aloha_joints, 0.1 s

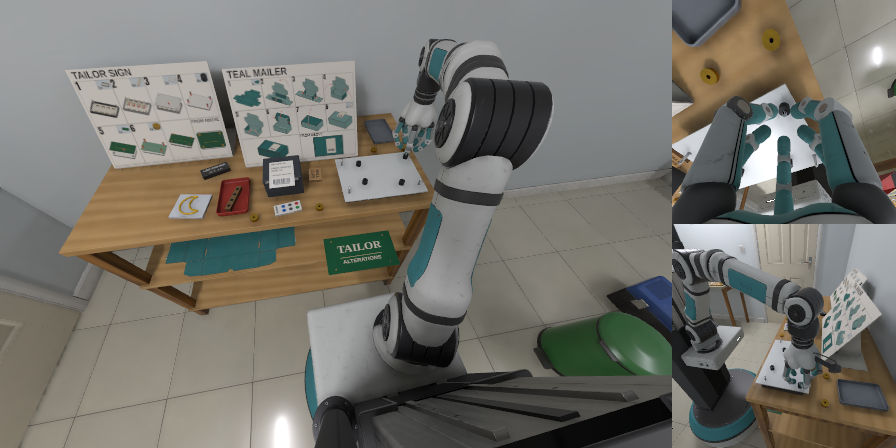R joints 21 24 80 0 76 154, 605 -203 890, 0 1 -100, -100 -9 0, 35, tips 0 -26 147, 25 -8 146, 15 21 147, -15 21 146, -24 -7 147. Torso joints 427. Base. Head -11 55. Camera 13 171 1363, 56 -11 -82, -20 -98 0
[0.361, 0.414, 1.401, 0.008, 1.324, 2.687, 0.22, 0.000, -0.026, 0.147, 0.025, -0.008, 0.146, 0.015, 0.021, 0.147, -0.015, 0.021, 0.146, -0.024, -0.007, 0.147, 0.427, 0.000, 0.000, 0.000, -0.200, 0.964]

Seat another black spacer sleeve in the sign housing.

[0.356, 0.348, 1.482, 0.008, 1.308, 2.691, 0.23, 0.000, -0.026, 0.147, 0.025, -0.008, 0.146, 0.015, 0.022, 0.147, -0.015, 0.021, 0.147, -0.025, -0.007, 0.147, 0.427, 0.000, 0.000, 0.000, -0.200, 0.964]
